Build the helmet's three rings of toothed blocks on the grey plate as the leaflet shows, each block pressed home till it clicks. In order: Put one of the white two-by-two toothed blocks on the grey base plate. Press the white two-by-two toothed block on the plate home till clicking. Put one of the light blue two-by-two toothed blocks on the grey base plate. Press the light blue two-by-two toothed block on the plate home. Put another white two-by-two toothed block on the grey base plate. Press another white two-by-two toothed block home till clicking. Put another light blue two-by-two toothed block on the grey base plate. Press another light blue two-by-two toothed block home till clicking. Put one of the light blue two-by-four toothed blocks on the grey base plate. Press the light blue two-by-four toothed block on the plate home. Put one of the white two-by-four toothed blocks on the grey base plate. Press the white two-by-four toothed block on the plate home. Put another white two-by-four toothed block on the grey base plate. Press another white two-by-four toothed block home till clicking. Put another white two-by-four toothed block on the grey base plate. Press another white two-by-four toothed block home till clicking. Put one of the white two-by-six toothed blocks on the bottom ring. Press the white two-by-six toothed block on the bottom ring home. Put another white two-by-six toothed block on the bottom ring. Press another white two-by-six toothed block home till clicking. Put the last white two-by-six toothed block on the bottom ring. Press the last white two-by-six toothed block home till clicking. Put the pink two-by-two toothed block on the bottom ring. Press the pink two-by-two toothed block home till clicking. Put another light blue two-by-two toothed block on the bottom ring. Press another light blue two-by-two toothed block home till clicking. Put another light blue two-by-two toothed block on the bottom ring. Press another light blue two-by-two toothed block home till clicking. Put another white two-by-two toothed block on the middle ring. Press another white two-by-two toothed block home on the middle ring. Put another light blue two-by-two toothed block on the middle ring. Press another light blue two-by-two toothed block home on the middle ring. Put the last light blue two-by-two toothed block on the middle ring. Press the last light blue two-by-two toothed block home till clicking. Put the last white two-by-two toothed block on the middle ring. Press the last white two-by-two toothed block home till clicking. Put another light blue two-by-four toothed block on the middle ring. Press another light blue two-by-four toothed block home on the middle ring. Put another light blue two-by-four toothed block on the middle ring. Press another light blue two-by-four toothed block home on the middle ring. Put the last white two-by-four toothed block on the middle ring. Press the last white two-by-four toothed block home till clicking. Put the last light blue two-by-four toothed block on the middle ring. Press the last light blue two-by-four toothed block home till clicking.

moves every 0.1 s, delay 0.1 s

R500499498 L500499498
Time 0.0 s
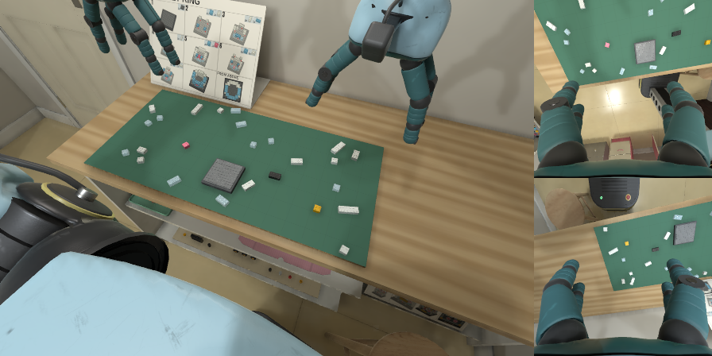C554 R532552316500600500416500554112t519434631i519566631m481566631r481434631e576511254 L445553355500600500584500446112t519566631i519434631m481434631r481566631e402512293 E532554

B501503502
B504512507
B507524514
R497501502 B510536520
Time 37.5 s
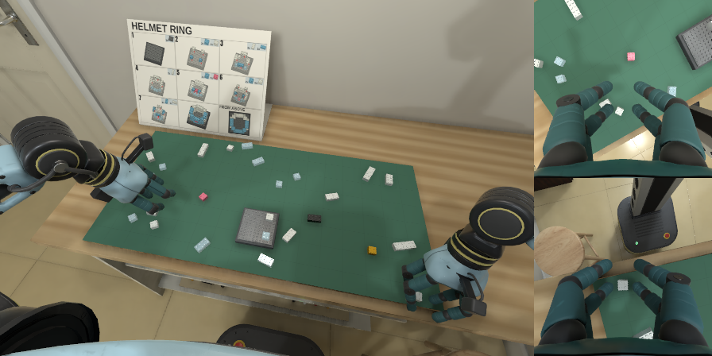C553 R573628271485593466408499540027t519479631i519522631m481521631r481478631e626552233 L441612323525593527574500433027t519522631i519479631m481479631r481521631e375569252 E510553

R501512499500498500500t500506500i500495500m500495500r500505500
R501508499t500506500i500495500m500495500r500505500
R500504499t500506500i500495500m500495500r500505500
Rt500506500i500495500m500495500r500505500
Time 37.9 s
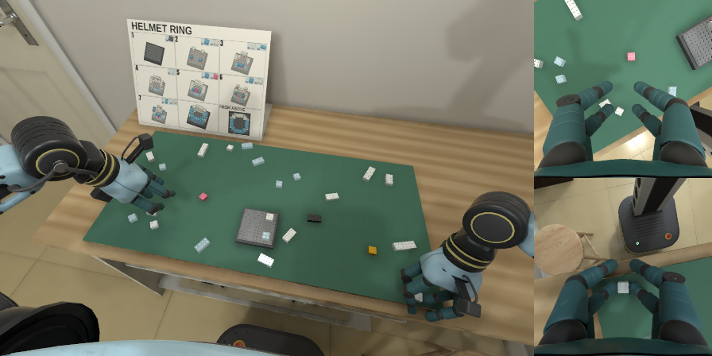C553 R574631271485593465408500538013t519487631i519516631m481515631r481484631e626552234 L441612323525593527574500433027t519522631i519479631m481479631r481521631e375569251 E510553

Rt500506500i500495500m500495500r500505500
Rt500506500i500495500m500500499r500501500
Ri500495500m500500499
Ri500495500
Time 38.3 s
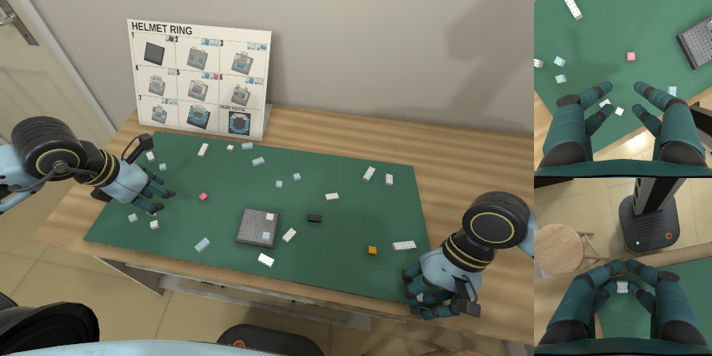C553 R574631271486593466408500538000t519494631i519510631m481514631r481484632e626552234 L441612323526593527574500433027t519522631i519479631m481479631r481521631e376569252 E510553

Ri500495500
Rt500504498i500496498m500496499r500505498
Rt500505498i500496497m500494498r500507498
R500500499
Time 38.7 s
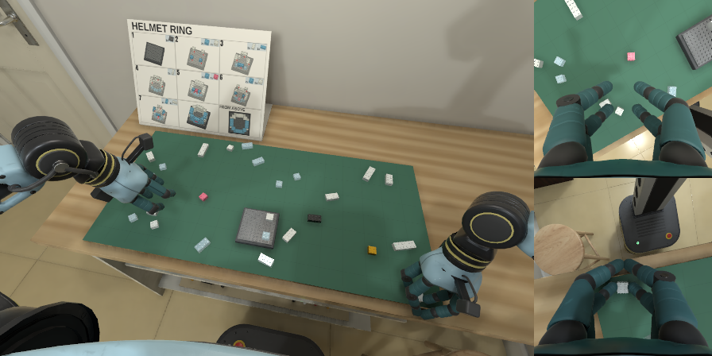C553 R574631271486593466408500538000t519495631i519508631m481514631r481484631e626552235 L441612323525593527574500433027t519522631i519479631m481479631r481521631e375569252 E510553

hold
Ri500495498
R499498500500500500500
R499496500
R498490500500501500500
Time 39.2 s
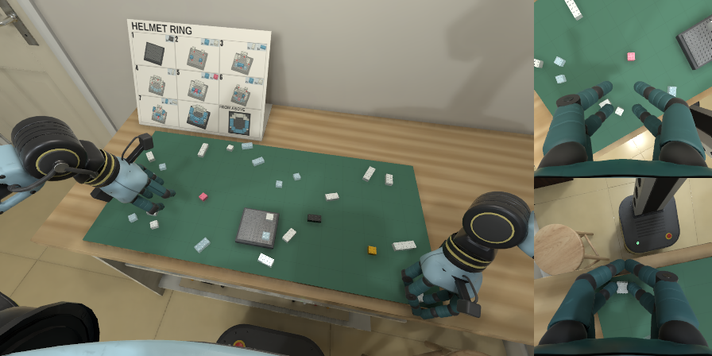C553 R574631271486593466408500538000t519496631i519509631m481513631r481485631e626552234 L441611323525593527574500433027t519522631i519479631m481479631r481521631e375569252 E510553

R495484501500502500500
R486480506500506500500i500495498
R472479514500513500500
R456480522500519500500t500502498
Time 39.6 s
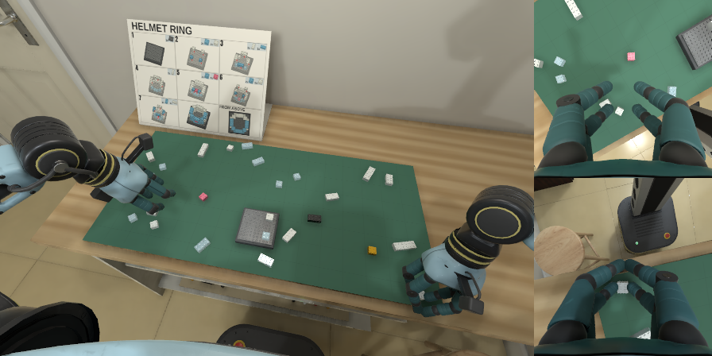C553 R572627272485593466409500540000t519496631i519509631m481513631r481485631e626551234 L441611323525593528574500433027t519522631i519479631m481479631r481521631e375569252 E510553

R443482529500525500500e488488547
R436486533500528501500i500496498e482487554
R433489535500530501500e478486555
R432491535500531501500t500503499
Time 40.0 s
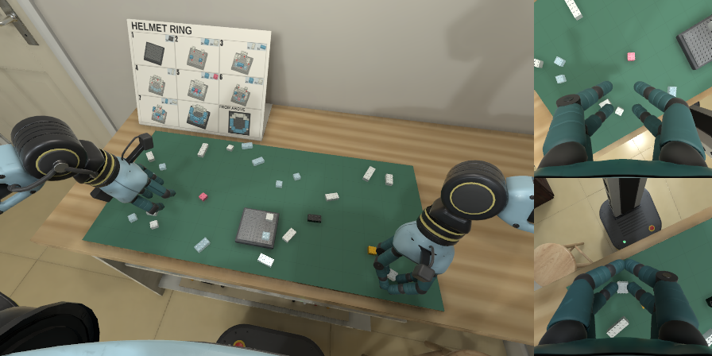C553 R555620281478593471421501562000t519496630i519508631m481513631r481485631e623548249 L441611323525593527574500433027t519522631i519479631m481479631r481521631e375569252 E510553

R431493536501531501500
R431495536501532502500
R431496537501532502500e459495547
R431498537501532502500t500502499e456495544
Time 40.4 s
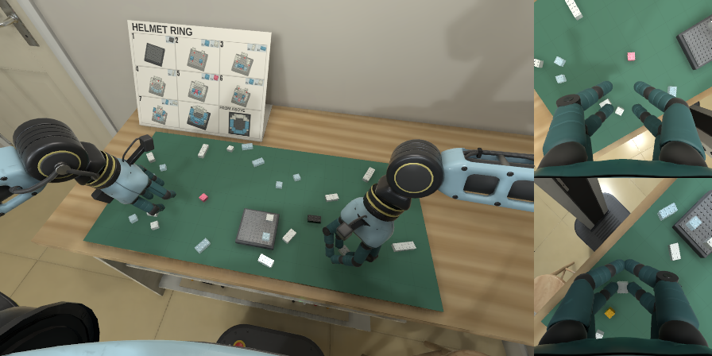C553 R533619294470593480448502585000t519496630i519509630m481513631r481485631e612546267 L441612323525593527574500433027t519522631i519479631m481479631r481521631e376569251 E510553

R431499537501531501500e450493542
R431501537502531501500e447496538
R432504537502532501500e443498534
R436507535502530501500e441500529
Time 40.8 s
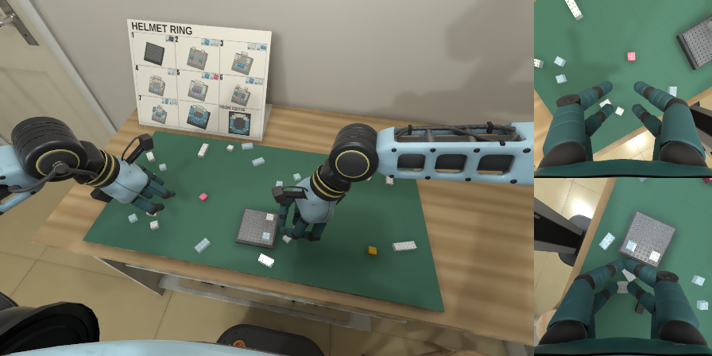C553 R510618307465593491481502598000t519496630i519509630m481513631r481485631e596543282 L441612323525593527574500433027t519522631i519479631m481479631r481521631e376569251 E510553

R444511531501527502500e446501522
R457513524501521502500e454504516
R472515516502514501500e470506509
R485514509502508501500
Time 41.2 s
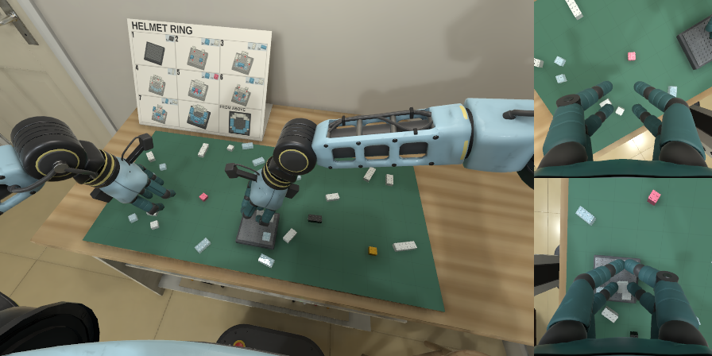C553 R490621318464593503513502599000t519496630i519509630m481513631r481485631e578543291 L441612323525593527574500433027t519522631i519479631m481479631r481521631e376569251 E510553

R494511504
R499507501
hold
hold
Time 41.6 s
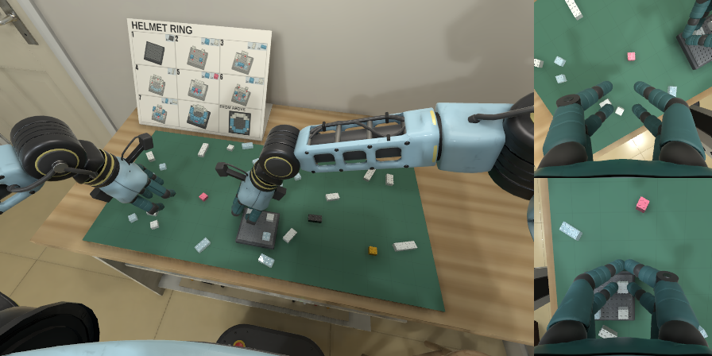C553 R486625321464593506519501598000t519496630i519509630m481513631r481485631e573545292 L441611323525593527574500433027t519522631i519479631m481479631r481521631e376569251 E510553

Ri500497499
hold
Rt500502499
hold
R500501499498499500500
R500502500496499501500
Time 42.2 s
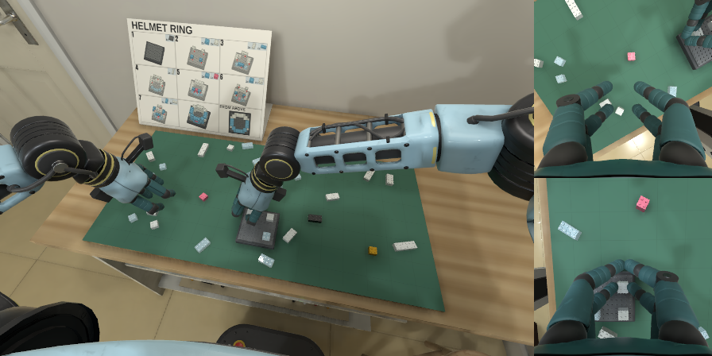C553 R486626321463593507519501598000t519496630i519509630m481513631r481485631e573545292 L441611323526593527574500433027t519522631i519479631m481479631r481521631e376569251 E510553

R500503500496499501500
R501502500
R501502499
hold
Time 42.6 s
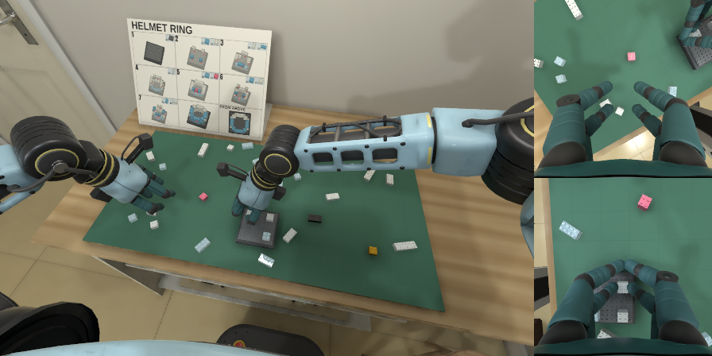C553 R486627321463593503518505598000t519496630i519509630m481513631r481485631e573548293 L441611323526593527574500433027t519522631i519479631m481479631r481521631e376569251 E510553

hold
hold
hold
R501500499
hold
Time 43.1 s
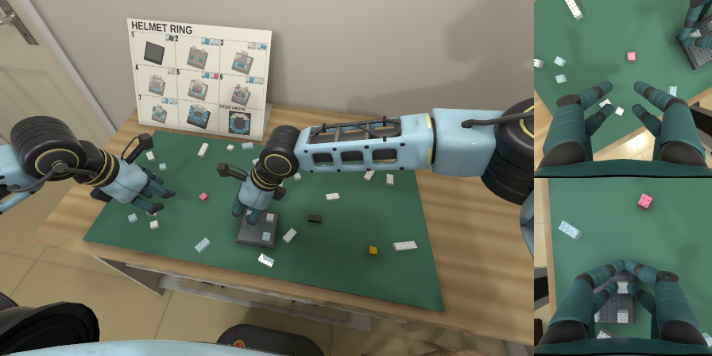C553 R486627321463593503518505598000t519496630i519509630m481513631r481485631e573548293 L441611323526593527574500433027t519522631i519479631m481479631r481521631e376569251 E510553

hold
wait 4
Rt500500499i500498499m500497499r500505498
Rt500492501i500505500m500501500r500500499
Rt500484501i500512501m500506501r500495500
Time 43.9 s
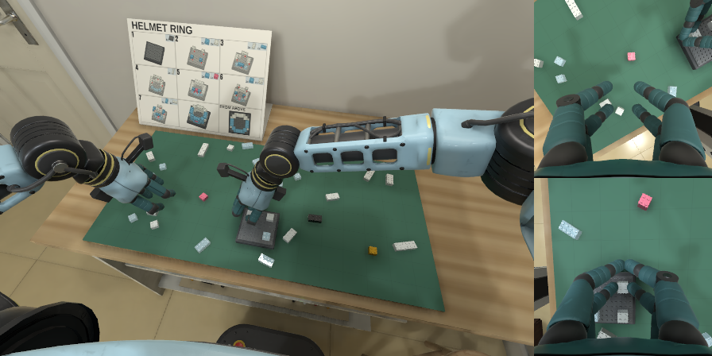C553 R486627321463593503518505598000t519495630i519509630m481513631r481485631e573548293 L441611323526593527574500433027t519522631i519479631m481479631r481521631e376569251 E510553

Rt500483501i500514501m500508500r500493500
Rt500489500m500507500
Ri500505500
hold
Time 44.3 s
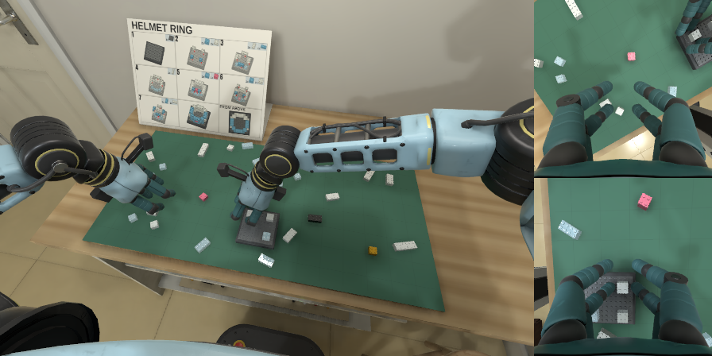C553 R486627321463593503518505598026t519478631i519521631m481520631r481480631e573548293 L441611323526593527574500433027t519522631i519479631m481479631r481521631e376569251 E510553

hold
R501498499t500501500i500499500
R501496499
R501492500
R501489501
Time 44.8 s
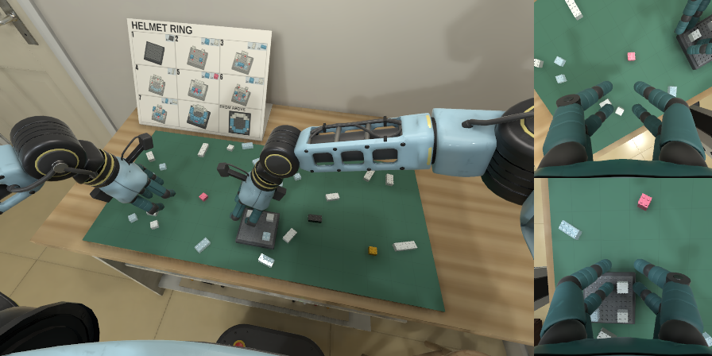C553 R486627321463593503518505598028t519478631i519522631m481522631r481478631e573548293 L441611323526593527574500433027t519522631i519479631m481479631r481521631e376569251 E510553

R502488505502500500500
R503492511503501500500
R504496513504501499500
R504500512
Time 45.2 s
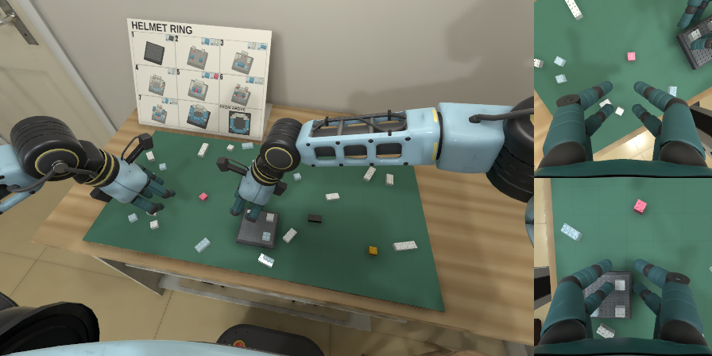C553 R486623323463593504519503598027t519478631i519522631m481522631r481478631e574546292 L441611323526593527574500433027t519522631i519479631m481479631r481521631e376569251 E510553

R503503507502500500500
R502506503
R501509500501500500500
R499513498
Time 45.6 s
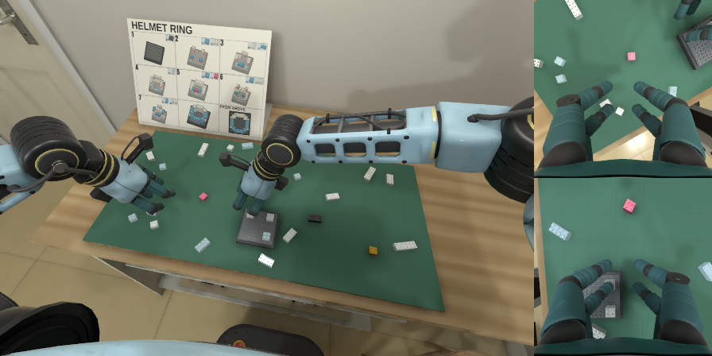C553 R487624326463593507519501598027t519478631i519522631m481522631r481478631e573547292 L441611323526593527574500433027t519522631i519479631m481479631r481521631e376569251 E510553

R499514498e495504501
hold
hold
Rr500496504
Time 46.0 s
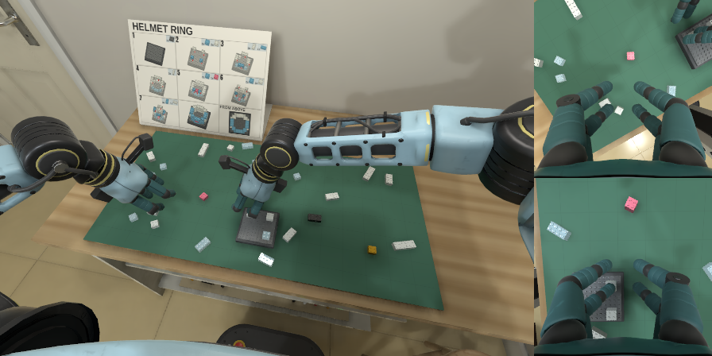C553 R487626327463593506519501598027t519478631i519522631m481522631r481481628e572548294 L441611323526593528574500433027t519522631i519479631m481479631r481521631e376569252 E510553

hold
Rr500495505
R501509501r500494505
R501503501r500494506
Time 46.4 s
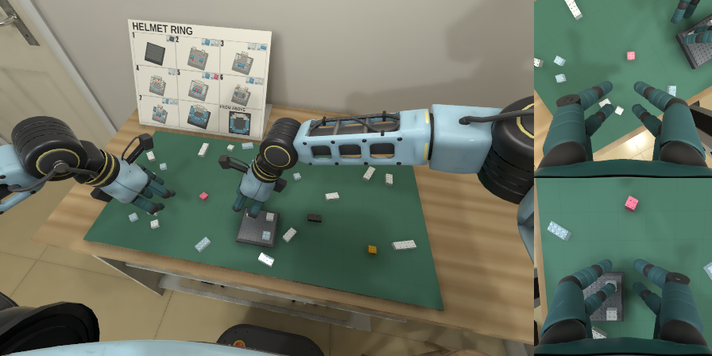C553 R487626327464593506519501598027t519478631i519522631m481522631r481481628e572548294 L441611323526593528574500433027t519522631i519479631m481479631r481521631e376569252 E510553

R502495502502499501500r500493506
R510486508502496501500r500492505
R520480516502491501500
R534480526501485501500r500498500
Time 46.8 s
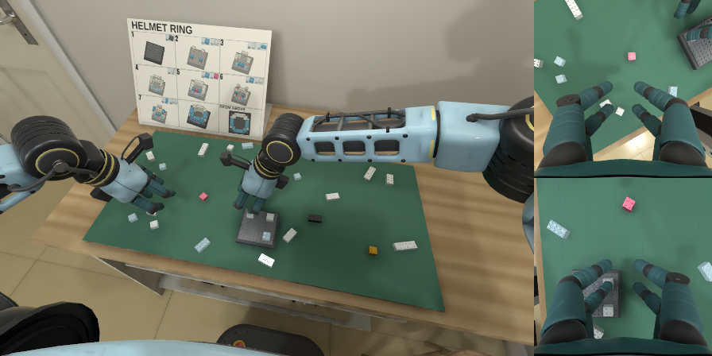C553 R488623327464593506517501599027t519478631i519522631m481522631r481476634e573547292 L441612323526593527574499433027t519522631i519479631m481479631r481521631e376569251 E510553

R546488534501480501500r500503498
R553498540500477500500r500504497e513516497
R554505541500477500500
R548510537500479500500
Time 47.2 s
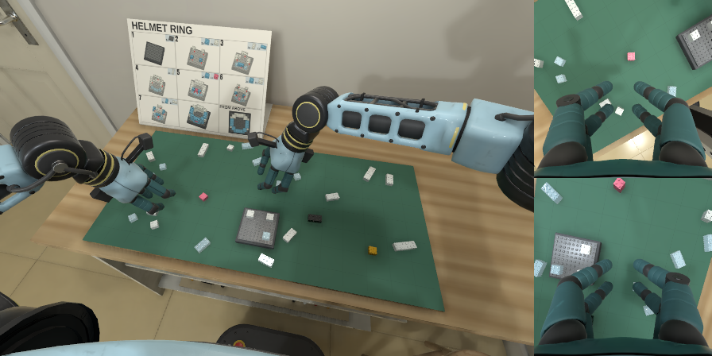C553 R503620339463593498494500600027t519478631i519521631m481522631r481477632e579550291 L441611323526593528574500433027t519522631i519479631m481479631r481521631e376569251 E510553

R540514530500482500500
R528515520501488500500
R517515512501493499500
R508512505501497499500
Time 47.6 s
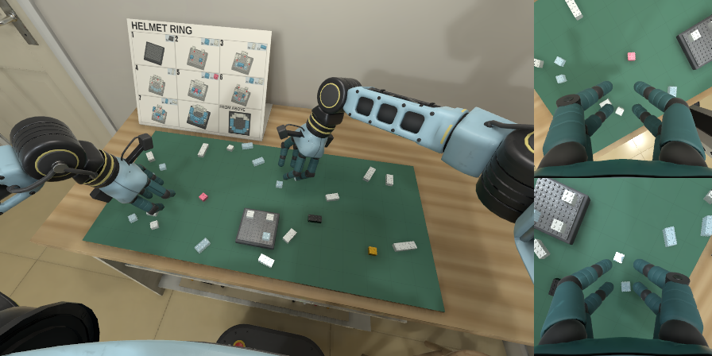C553 R516624349463592490475500597027t519478631i519521631m481522631r481478631e578556291 L441612322526593527574500433027t519522631i519479631m481479631r481521631e376569251 E510553

R504509502
hold
hold
hold
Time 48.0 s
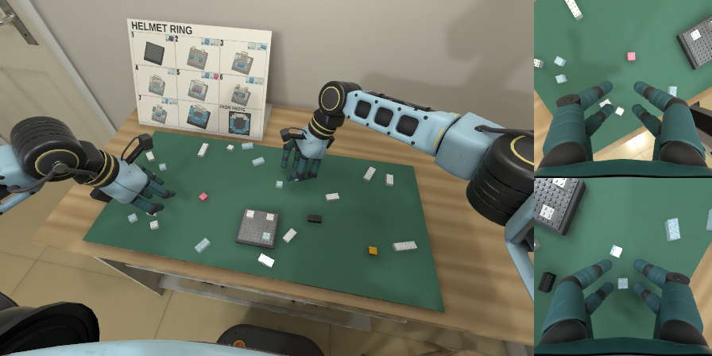C553 R517627350464593490473500596027t519478631i519521631m481522631r481478631e576558291 L441612323526593527574500433027t519522631i519479631m481479631r481521631e376569251 E510553

hold
R500506498500498500500t500505500i500495500m500495500r500505500
R500512498500497500500
R500513499t500505500i500495500r500505500
R501508499t500505500i500495500m500495500r500505500
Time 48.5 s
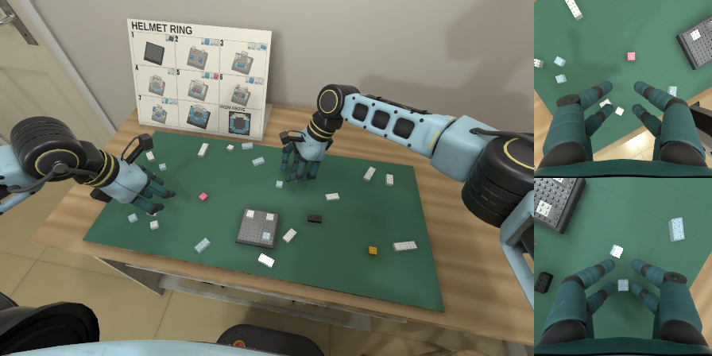C553 R517630350464593489471500596019t519483631i519518631m481518631r481482631e575560292 L441612323526593527574500433027t519522631i519479631m481479631r481521631e376569251 E510553

R501503499t500505500i500495500m500495500r500505500
Rt500505500i500495500m500495500r500505500
Rt500505500i500495500m500498500r500505500
Rt500505500i500495500m500501500r500500499
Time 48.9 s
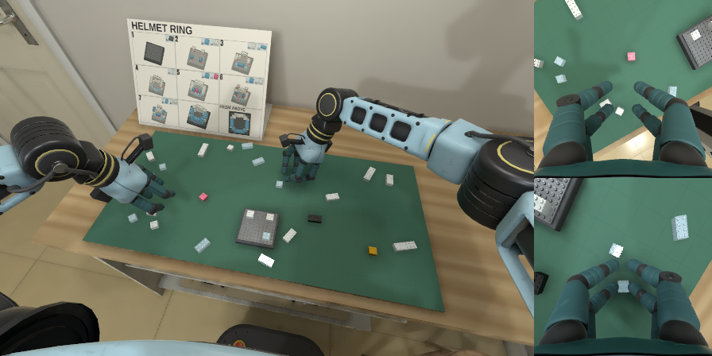C553 R517631350464593489471500596008t519488631i519512631m481515631r481486632e574561292 L441612323526593527574500433027t519522631i519479631m481479631r481521631e376569251 E510553

Rt500505500i500495500
Rt500505500i500495500
Rt500501499i500498499m500497499r500503499
Rt500503498i500494497m500492497r500508498
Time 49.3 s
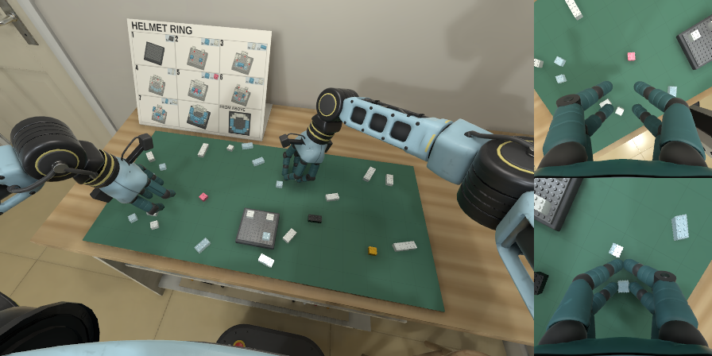C553 R517631350464593489471500596000t519494631i519508632m481516631r481485631e574561292 L441612323526593527574500433027t519522631i519479631m481479631r481521631e376569251 E510553

Rt500506496i500489494m500487495r500513495
Rt500507496i500488494m500486495r500514495
Rt500501500i500497499m500495499r500505499
Rt500501500i500498499
R501498499
R500495499r500505498
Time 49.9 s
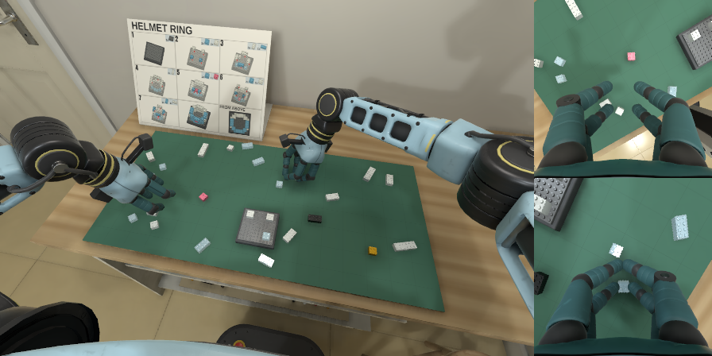C553 R517631350464593489471500596000t519493631i519507630m481515631r481487631e574561292 L441612323526593527574500433027t519522631i519479631m481479631r481521631e376569251 E510553

R499489497
R497482494500501500500
R490478485501504500500e514484498
R479477471500510500500e519478496 Le499497501
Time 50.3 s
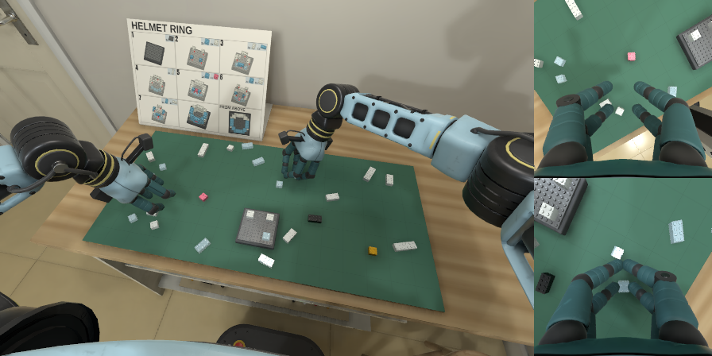C553 R516627349465593489471500596000t519494631i519507630m481515631r481487631e575559291 L441612322526593527574500433027t519522631i519479631m481479631r481521631e376569251 E510553

R466480455500515501500e521474495
R456483442499519501500
R451488435499521501500
R448493431499522501500
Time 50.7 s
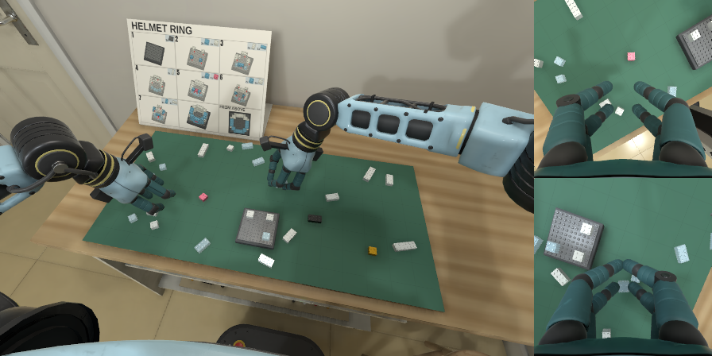C553 R505621335463593496489499599000t519494631i519507630m481515631r481487631e582551290 L441612323526593527574500433027t519522631i519479631m481479631r481521631e376569251 E510553

R450499434499521501500
R456504441499519501500e477479505
R466509454499515501500
R478514469499510501500
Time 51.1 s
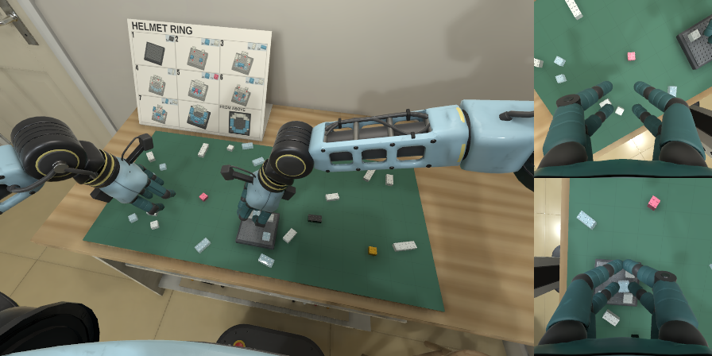C553 R488621315463593505513500599000t519494631i519507630m481515631r481487631e578543291 L441612323526593527574500433027t519522631i519479631m481479631r481521631e376568251 E510553

R488514482
R496511491500502500500
R500506496
hold
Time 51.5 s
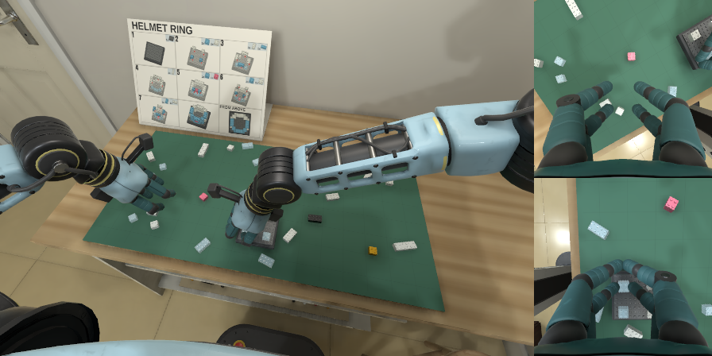C553 R484625309464593507519500598000t519494631i519507630m481515631r481487631e573542292 L441612323526593527574500433027t519522631i519479631m481479631r481521631e376568251 E510553

R500500499
hold
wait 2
R501501499501501501500
R500503499
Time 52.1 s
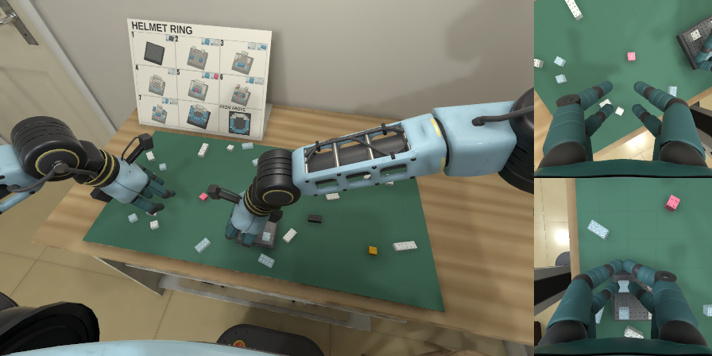C553 R484626309464593507519500598000t519494631i519507630m481515631r481487631e572542292 L441612323526593527574500433027t519522631i519479631m481479631r481521631e376568251 E510553

R500503499502501500500
R501502498501501500500
R501501499
hold
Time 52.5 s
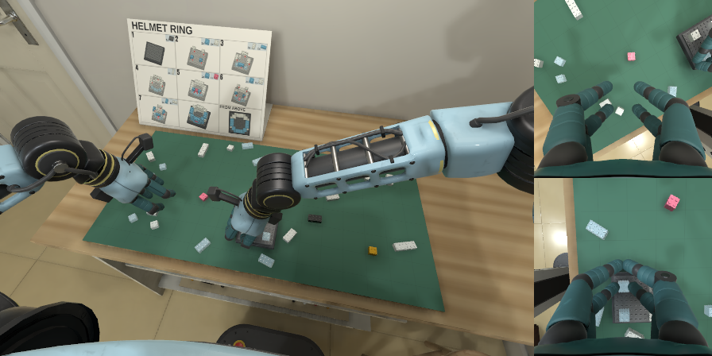C553 R484627309463593509521499598000t519494631i519507630m481515631r481487631e572542292 L441612323526593527574500433027t519522631i519479631m481479631r481521631e376568251 E510553

hold
R501500499
hold
hold
